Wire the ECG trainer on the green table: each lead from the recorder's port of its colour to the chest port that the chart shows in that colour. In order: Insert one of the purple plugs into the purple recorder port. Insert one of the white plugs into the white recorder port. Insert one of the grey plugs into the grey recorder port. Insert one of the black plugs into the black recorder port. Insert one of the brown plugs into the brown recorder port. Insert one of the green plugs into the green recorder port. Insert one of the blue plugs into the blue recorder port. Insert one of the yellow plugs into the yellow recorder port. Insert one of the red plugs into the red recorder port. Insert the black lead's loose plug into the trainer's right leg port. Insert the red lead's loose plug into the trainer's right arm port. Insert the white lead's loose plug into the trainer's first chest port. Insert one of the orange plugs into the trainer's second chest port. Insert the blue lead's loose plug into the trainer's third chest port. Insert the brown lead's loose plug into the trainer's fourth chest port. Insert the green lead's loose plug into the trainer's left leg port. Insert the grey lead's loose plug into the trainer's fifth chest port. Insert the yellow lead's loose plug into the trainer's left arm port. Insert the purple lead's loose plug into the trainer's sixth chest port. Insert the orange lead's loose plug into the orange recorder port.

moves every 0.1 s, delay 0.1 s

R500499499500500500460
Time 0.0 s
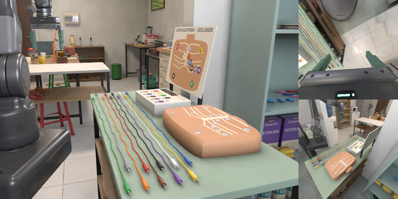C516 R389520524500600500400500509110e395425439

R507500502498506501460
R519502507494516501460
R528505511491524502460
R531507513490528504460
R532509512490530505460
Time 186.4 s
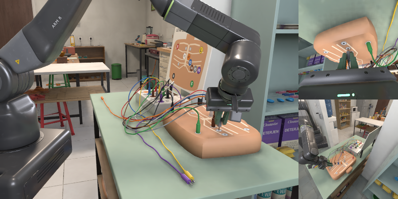C516 R551565424502580560400499505011e481456407

R499511500
R499512500
R499511500
hold
hold
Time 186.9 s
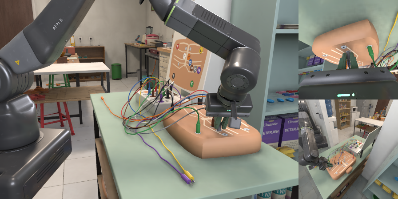C516 R551569424503579561400500505011e483458406

R499502501
R499499501
R499498500
R499498500
hold
hold
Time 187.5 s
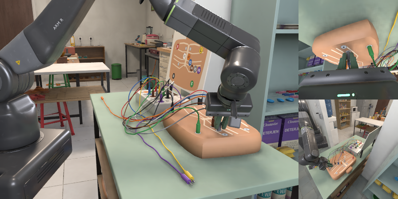C516 R551569424502580560400499505011e482458406

R499498500500500499514
R499498500500500499508
R499498500500500500500
hold
hold
hold
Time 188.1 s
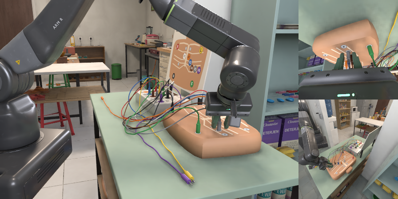C516 R551568424503580560400500505019e482457406

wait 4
R499500501
hold
hold
R499499501
hold
R499498500
R498490493
R497480486499500500500
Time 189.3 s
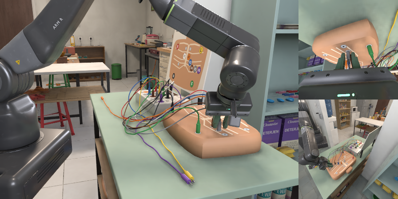C516 R551568423503580560400500505019e482457406

R495472481494498500500
R492471479487496501500
R488473481479495500500
R483477483473493500495
R476484484470492499500
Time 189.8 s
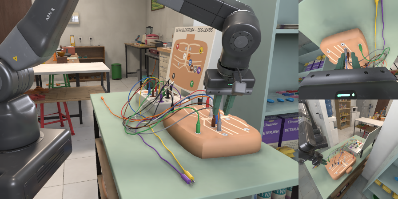C516 R547554413500592539400500499019e473448408

R472493484470492499500
R469500484470492498505
R469505483469492497500
R469508483469492496500
R470510484470491495500
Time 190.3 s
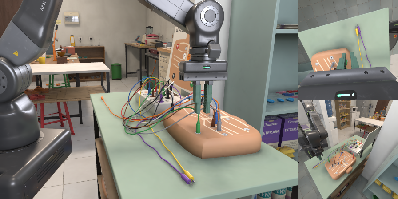C516 R531552403502599484401500484014e459438419

R473514484470491493500
R476519484470492493500
R480524485471492492500
R485527487472491491500
R490529489474491491500
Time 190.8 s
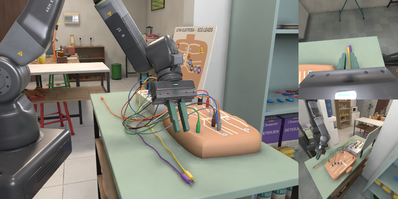C516 R519562394520574436405499469014e459439427

R495529491476492491500
R499527493485495493500
R500523495495498496500
R500512496499499499500
hold
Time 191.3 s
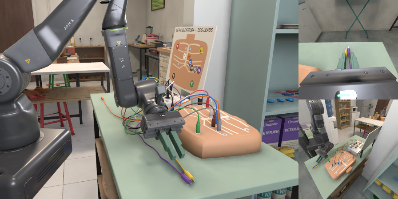C516 R517577389534550421408500460014e480458431

R499500500
hold
hold
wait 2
R498505500500502499500
R496510499500503499500
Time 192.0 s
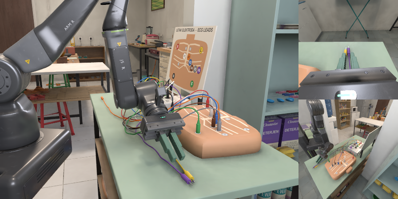C516 R517577389534550421408500460014e481459431

R496511499500502500500
R497510500
R498508500
R499507500500500500487
hold
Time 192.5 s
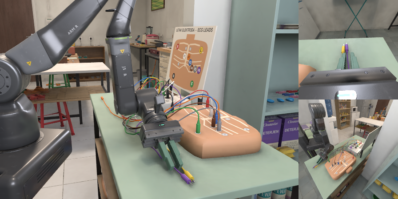C516 R516583389532550420407500462014e485464432

hold
hold
R498499500
R494497499
R490496497
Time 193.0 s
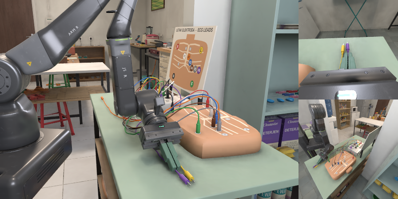C516 R516583389532550420407500462001e486464432

R489498496
R489502497500500500514
R494502499500500500513
hold
R499499500
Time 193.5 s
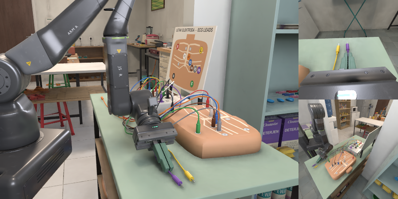C516 R511583387533550420407500462008e486464431

R499498500
R501491501500501500500
R504484503
R510484507500502500500
R516489509500503500500
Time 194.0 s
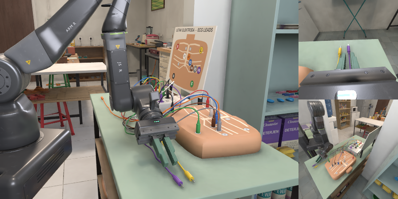C516 R513579388532550420407500463014e483461431

R518494510500503500500
R516497509499502500500
R508499505
R502500502
hold
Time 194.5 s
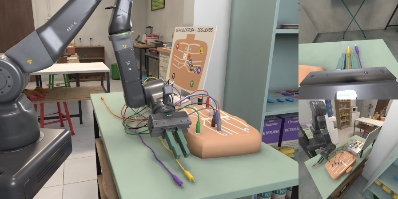C516 R520577392528550418406499467014e481460436

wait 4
R499499499
hold
hold
hold
R502502490
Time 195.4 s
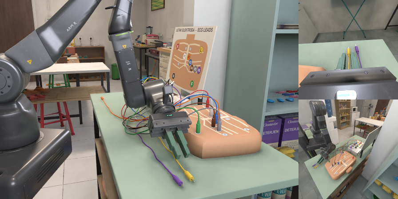C516 R520577392528550418406499467014e481460435

R505505481500501500500
R505507481
R503508486
R502508491
R501508494
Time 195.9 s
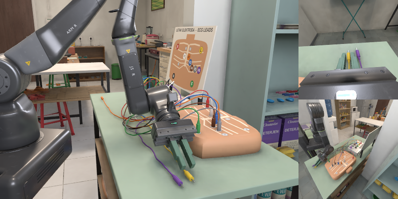C516 R523580384527550418405499468014e485463429

R500508497
R500507498500500499486
hold
hold
hold
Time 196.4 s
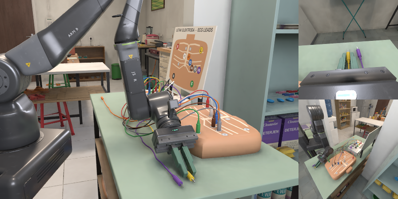C516 R523584383528550418405500468011e488466427

hold
hold
R498489504
R497478507501500501500
R496470509507502502500
R496466511514504504500
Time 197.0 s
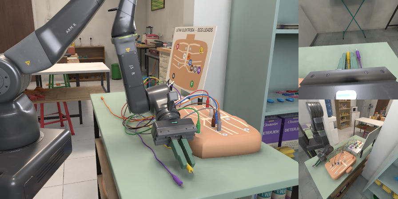C516 R523578385527552419405500468011e485462428

R496460514519505506500
R496457517522506506500
R501461520522506505500
R506470521519505505500
R505483513511503503500
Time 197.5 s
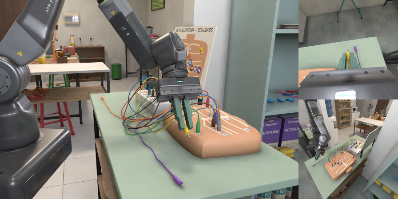C516 R522557394514580442403501477011e459439426

R501495505504501501500
hold
hold
hold
R513491510510503502500
R527484521521505504500
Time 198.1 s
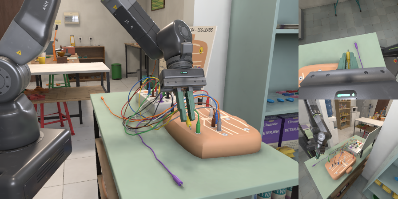C516 R523554396511584447402500479011e456437425

R537484527526506504500
R541487528528507503500
R543490527529507503500
R544493525530506502500
R544497524530507501500
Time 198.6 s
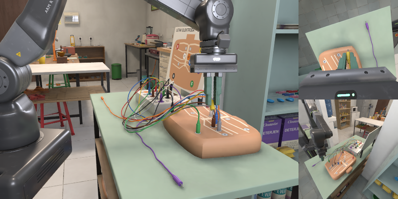C516 R543547410500600490400500491011e463441421

R543501523530507500500
R542509522529507500500
R538516520527507499500
R529523516518505499500
R519527512508502499500
